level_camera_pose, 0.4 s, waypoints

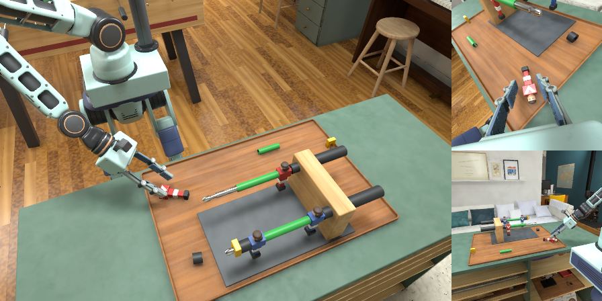R -195 728 522, 68 73 -11, -17 0 -99, 50. Base. Camera 1592, -1 75 66, 100 2 0
R451682380568573489483500401050 B500500500

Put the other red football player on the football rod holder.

R458690379568573489483500401050
